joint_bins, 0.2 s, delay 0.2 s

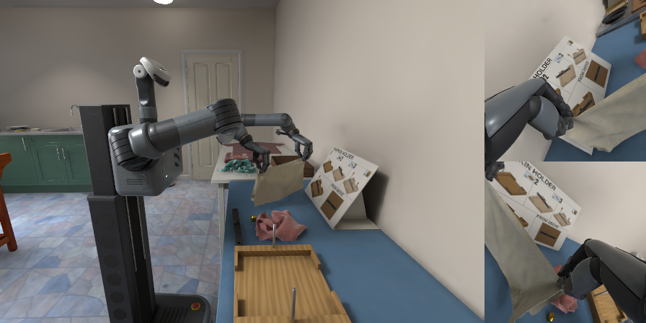R joints 110 19 -89 104 72 -101 128, 489 135 206, 11 -10 -99, 91 -39 14, 0, tips 18 35 122, 24 48 124, 6 47 124, -13 47 121. L joints 76 74 -70 69 122 -53 -36, 712 359 205, 11 -10 -99, -76 63 -15, 0, tips 15 -32 123, 23 -46 123, 6 -46 124, -13 -47 121. Torso joints 601. Base. Camera 460 -875 502, -6 97 -25, 100 6 0

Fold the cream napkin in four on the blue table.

128 128 128 128 128 128 128 0 128 128 128 128 128 128 128 128 128 128 128 128 128 128 128 128 128 128 128 0 128 128 128 128 128 128 128 128 128 128 128 128 128 128 128 128
